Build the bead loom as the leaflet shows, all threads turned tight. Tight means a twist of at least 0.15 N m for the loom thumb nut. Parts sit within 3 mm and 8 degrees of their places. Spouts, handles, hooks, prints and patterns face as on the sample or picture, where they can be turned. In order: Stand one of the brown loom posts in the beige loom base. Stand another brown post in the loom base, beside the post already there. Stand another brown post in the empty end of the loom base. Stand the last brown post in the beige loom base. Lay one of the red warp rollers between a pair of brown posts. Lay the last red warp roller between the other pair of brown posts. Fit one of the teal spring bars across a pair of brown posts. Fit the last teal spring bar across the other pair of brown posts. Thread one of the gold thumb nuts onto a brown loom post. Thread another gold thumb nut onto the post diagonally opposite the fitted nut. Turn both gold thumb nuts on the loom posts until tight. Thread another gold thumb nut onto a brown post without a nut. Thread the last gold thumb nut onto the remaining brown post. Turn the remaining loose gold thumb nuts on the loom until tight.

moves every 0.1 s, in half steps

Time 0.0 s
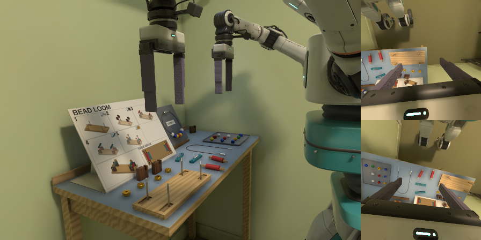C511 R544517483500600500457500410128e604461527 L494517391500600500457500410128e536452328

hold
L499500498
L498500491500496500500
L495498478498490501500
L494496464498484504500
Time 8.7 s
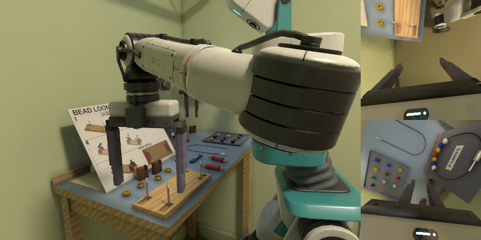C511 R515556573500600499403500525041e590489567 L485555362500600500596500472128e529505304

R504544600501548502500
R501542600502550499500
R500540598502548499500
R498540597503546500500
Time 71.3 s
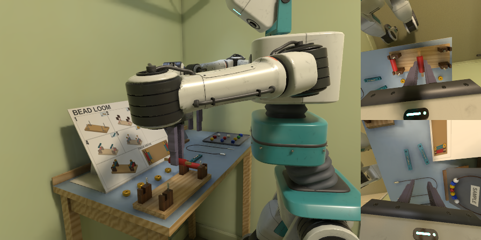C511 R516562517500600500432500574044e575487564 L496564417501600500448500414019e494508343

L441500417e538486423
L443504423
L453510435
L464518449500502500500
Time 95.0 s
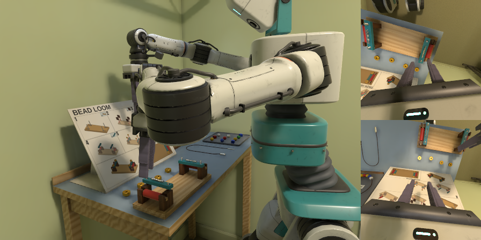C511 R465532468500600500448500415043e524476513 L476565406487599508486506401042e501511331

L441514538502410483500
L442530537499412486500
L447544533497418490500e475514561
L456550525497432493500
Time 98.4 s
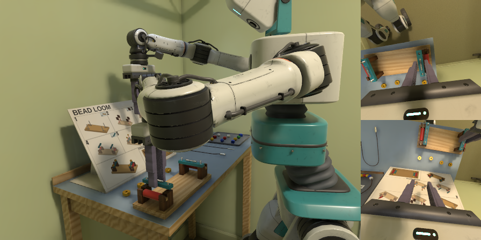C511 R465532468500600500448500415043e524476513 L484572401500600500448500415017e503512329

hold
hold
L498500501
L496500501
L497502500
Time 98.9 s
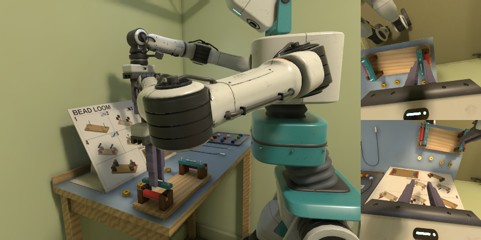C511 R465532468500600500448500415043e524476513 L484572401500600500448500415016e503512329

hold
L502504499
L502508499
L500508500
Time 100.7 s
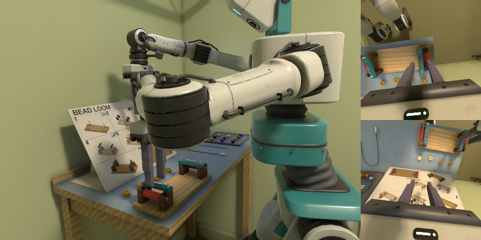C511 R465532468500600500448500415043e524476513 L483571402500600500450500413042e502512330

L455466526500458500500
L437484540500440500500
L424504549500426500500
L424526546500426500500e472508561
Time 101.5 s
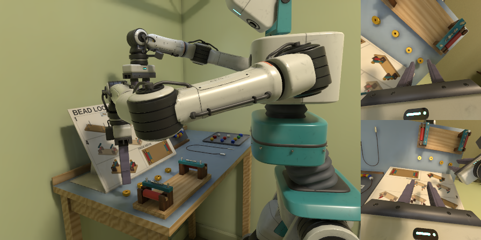C511 R465532468500600500448500415043e524476513 L458577418501600499532499405042e492515351

hold
L500502500
hold
hold
hold
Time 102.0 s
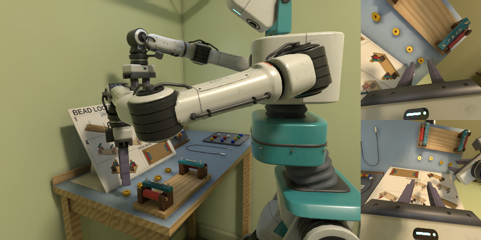C511 R465532468500600500448500415043e524476513 L458578418500600500534500406042e492515352

L499516498
L499532498
L500538500
L501534502
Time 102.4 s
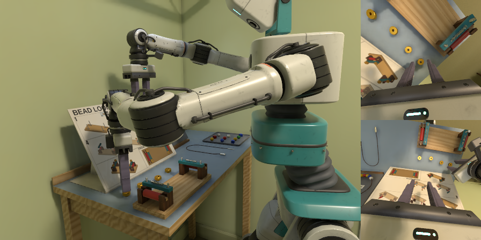C511 R465532468500600500448500415043e524476513 L457583418500600500534500406042e493518352

L500526500
L500516500
L500508500
hold
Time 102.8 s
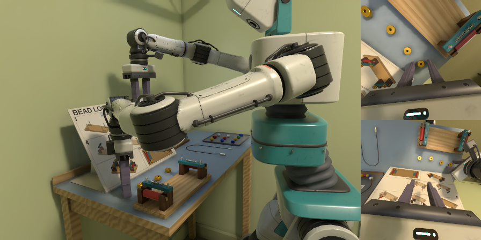C511 R465532468500600500448500415043e524476513 L458587418500600500534500406042e493520352

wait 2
L500500500500500500460
L500500500500500500460
L500500500500500500460
hold
L500500500500500500468
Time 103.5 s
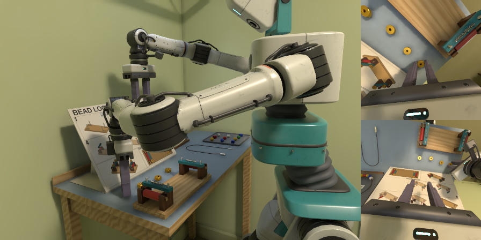C511 R465532468500600500448500415043e524476513 L458587418500600500534500406024e493520352

hold
L502490499
L505470496500498500500
L511448494500492500500
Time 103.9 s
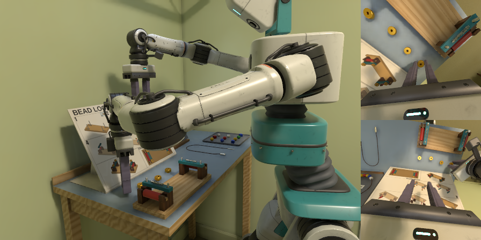C511 R465532468500600500448500415043e524476513 L458583417500600500535500406023e493519351

L517432489500486500500
L529428482500478500500
L540428476502468499500e507470464
L552442468500458497500
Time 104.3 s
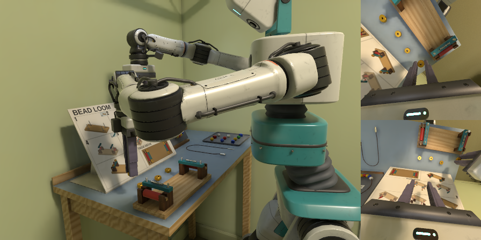C511 R465532468500600500448500415043e524476513 L465567413499600501553501415023e494513345

L564460461499450498500
L574478455499444498500
L579492451500438497500
L576502451500440497500
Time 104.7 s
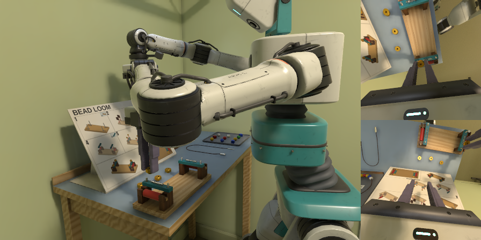C511 R465532468500600500448500415043e524476513 L481563403499600500584501445023e500512333

L568506457499446498500
L556510468500458497500
L536510478500472497500
L518508488499484498500
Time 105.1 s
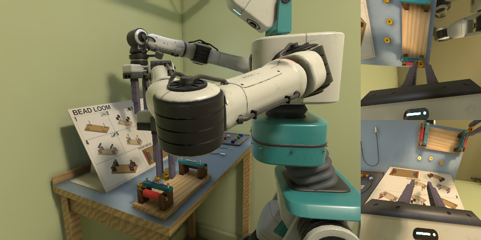C511 R465532468500600500448500415043e524476513 L491565396500600500595500470023e506513324

L507506497
hold
hold
hold
L498506501
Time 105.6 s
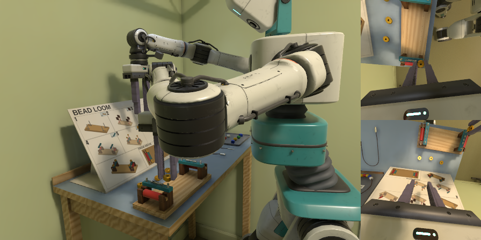C511 R465532468500600500448500415043e524476513 L492566396500600500596500471023e506513324

L500510503501498502500
L501508502
L500506500
L498506501
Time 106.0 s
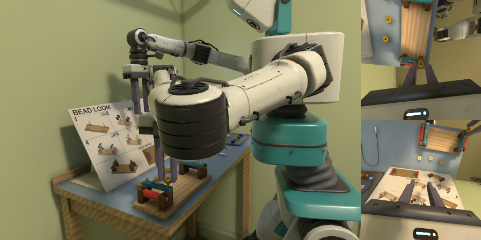C511 R465532468500600500448500415043e524476513 L492568396500600500596501472023e507514324

L498508501
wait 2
L500500500
hold
R503504500500498500500
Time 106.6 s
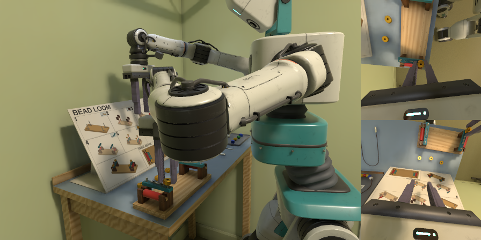C511 R465532468500600500448500415043e524476513 L492568396500600500596501472023e507514324

R510520497500488500500
R519540495500476500500
R528558493500468500500e503518526
R535572490500460500500
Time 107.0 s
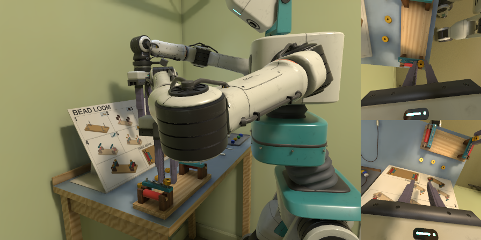C511 R469540467500600500462500407043e525479517 L492568396500600500596501472023e507514324

R540578489500456500500
R540582489500454500500
R540582489500454500500
R540582489500454500500
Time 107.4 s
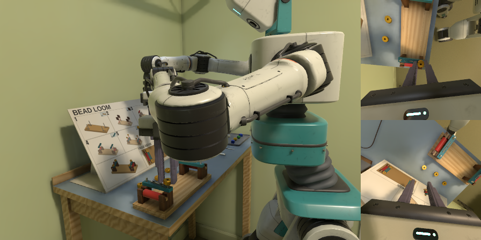C511 R478558464500600500496500400043e525487523 L492568396500600500596501472023e507514324

R538580487499456498500
R535574490499458498500
R531562490500464500500
R525546493500474500500
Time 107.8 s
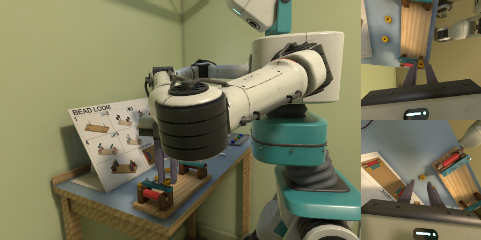C511 R485574462500600500527500404043e525495525 L492568396500600500596501472023e507514324

R515526496500486500500
R503510500
hold
hold
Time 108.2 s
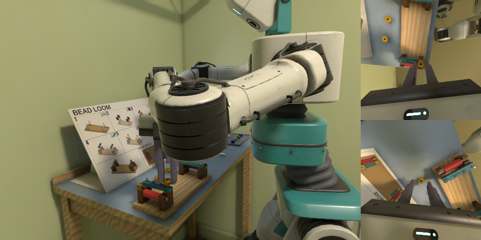C511 R487578461500600500533500406043e525497525 L492568396499600500596501472023e507514324

hold
R500514497
R500530497
R502538499
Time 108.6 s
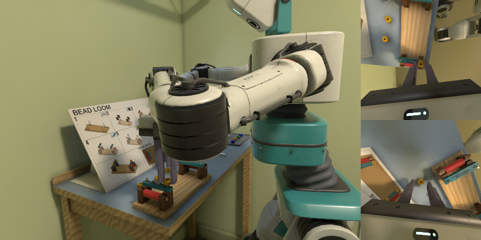C511 R487581461500600500533500406043e525499524 L492568396499600500596501472023e507514324

R500534500
R500526500
R500516500
R500508500
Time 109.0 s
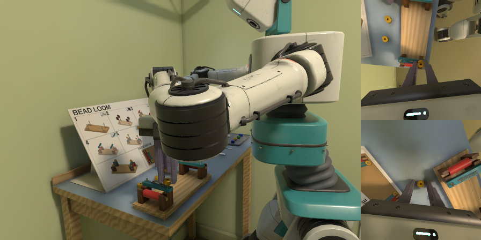C511 R487587461500600500533500406043e525502524 L492568396500600500596501472023e507514324

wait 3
R500500500500500500460
R500500500500500500460
R500500500500500500460
hold
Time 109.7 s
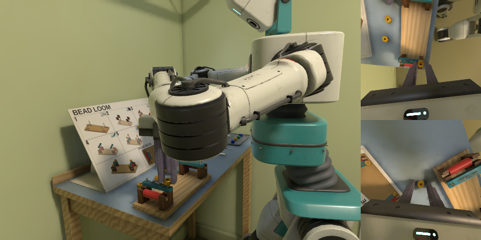C511 R487587461500600500533500406030e525502524 L492568396499600500596501472023e507514324

R500500500500500500470
hold
R502488499500498500500
R503468497500496500500
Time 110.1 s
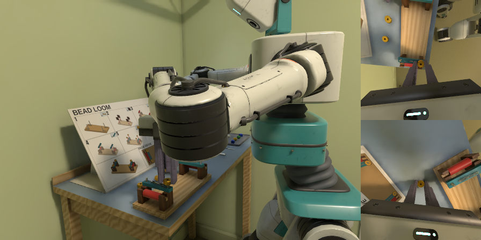C511 R487586461500600500533500406024e525501524 L492568396500600500596501472023e507514324

R508446494500494500500
R511426488500490500500e500454497
R521422478500482500500 Le499494498
R532428466500472500500
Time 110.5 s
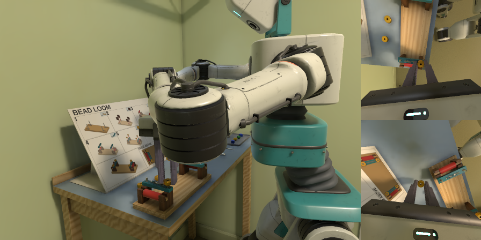C511 R490572458500600500541500409024e525493524 L492569396500600500596500472023e507514324

R541446459502464499500
R546472455500462497500
R540490460499466498500
R529502472500476500500
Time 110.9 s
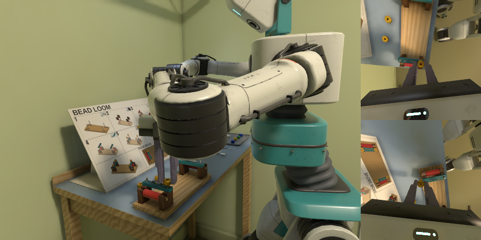C511 R498564450500600500562500421024e524489520 L492568396500600500596501472023e507513323

R516506482500486500500
R507506492
R502504499
hold
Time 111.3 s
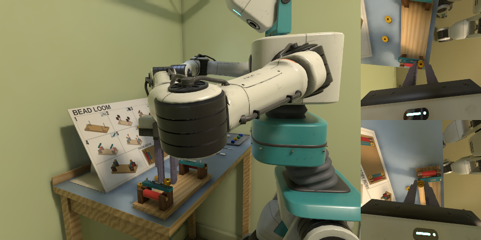C511 R501565447500600500569500427024e523489518 L492568396499600500596501472023e507513323

hold
hold
R498504501
R498510501
R498510501
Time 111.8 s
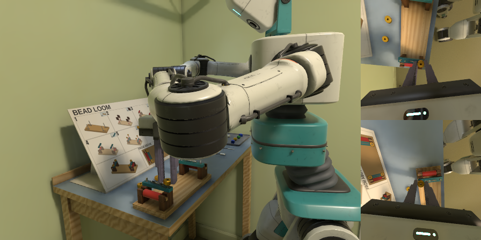C511 R501566447500600500569500427024e523490518 L492568396499600500596501472023e507513323

R500508500
R500506500
R500506500
R500506500
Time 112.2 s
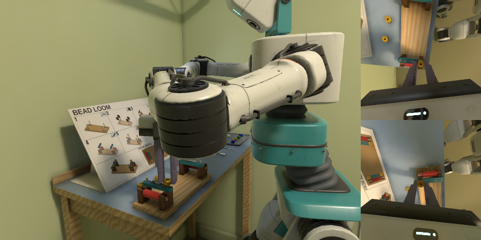C511 R501568447500600500569500427024e523491518 L492568396499600500596501472023e507513323

hold
hold
hold
R500502500 L500502500
R500504500500506500500 L500506500500508500500
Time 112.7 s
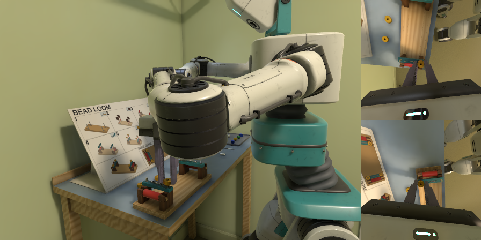C511 R501569447500600500568500427024e523491518 L492569396499600500596501472023e507513323

R500506500500546500500 L500506500500546500500
R500504500500588500500 L500504500500588500500
R500502500500606500500 L500502500500608500500
R500502500500610500500 L500502500500610500500
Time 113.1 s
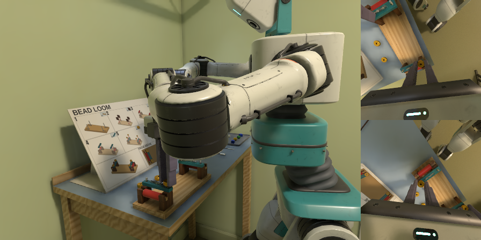C511 R501569447500600500511500401024e523491518 L492569397500600501559501419023e507513323

R500502500500610500500 L500502500500610500500
R500502500500610500500 L500504500500610500500
R500502500500612500500 L502504499500610500500e500492500
R500502500500612500500 L502504499500610500500
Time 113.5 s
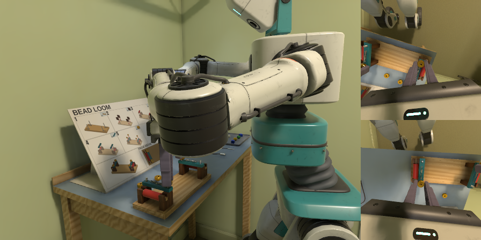C511 R501569447500600500433500425024e523490518 L492569397500600501481501402023e507512323

R500504500500610500500e500490497 L502504499500612500500
R501504502500610500500 L502504499498612501500
R501504502500610500500 L500504497498610501500
R501504502500610500500 L500504497500610500500
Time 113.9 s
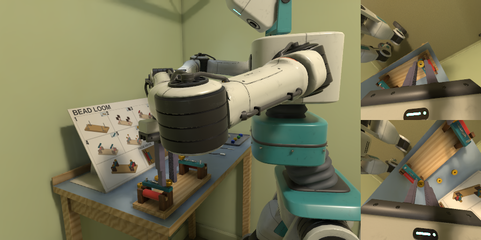C511 R501569447500600500401500488024e523488518 L492569397500600501420500440023e507512323

R501504502500610500500e502488499 L500504497500610500500
R501504502500612500500 L500504497498612501500
R501504502502612499500 L500504497498612501500e498492501
R501504502502610499500 L500504497498610501500
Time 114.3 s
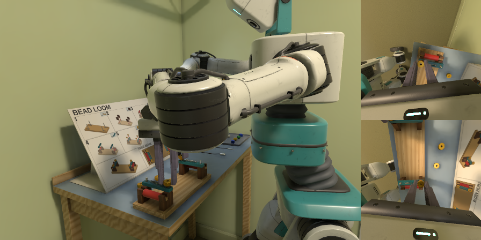C511 R501569447500600500432500573024e523485517 L492569397500600501404500529023e507511323

R501504502500610500500 L500504497498610501500
R501504502500610500500 L499504498498610501500
R501504502499610498500e502486496 L499504498498610501500
R501504502499610498500 L499504498500610500500
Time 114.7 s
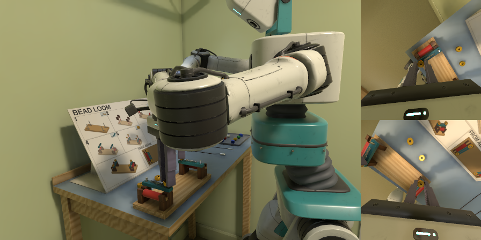C511 R501569447499600500498500600024e523483516 L492569397500600500448500585023e507510323

R501504502502612499500 L499504498500612500500
R501504502502612499500 L499504498500612500500e500492497
R501504502500610500500 L499504498501610502500
R500504500500610500500 L499504498501610502500
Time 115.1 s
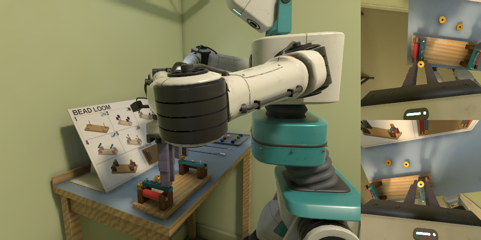C511 R501569447499600500579500561024e524480515 L492569397500600501538499592023e507509323

R500504500499610498500 L499504498500610500500
R500504500499604498500e504480492 L499504498498602501500
R500504500500564500500 L499504498498564501500
R500504500502522499500 L499504498500524500500
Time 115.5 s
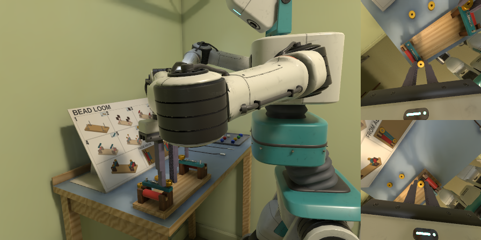C511 R501569447500600500600500506024e524476514 L492569397500600500583500555023e507509323

hold
R500504500500500500500
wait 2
R500504500500498500510 L499504498500498500510
hold
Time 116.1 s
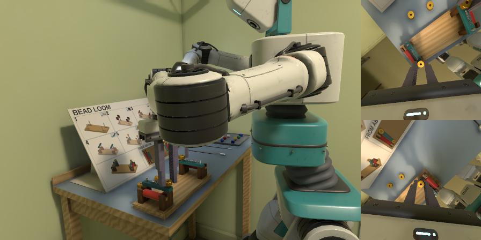C511 R501569447500600500600500505024e524476514 L492569397500600501584500554023e507509323

hold
L500502500
R500502500500500500500
hold
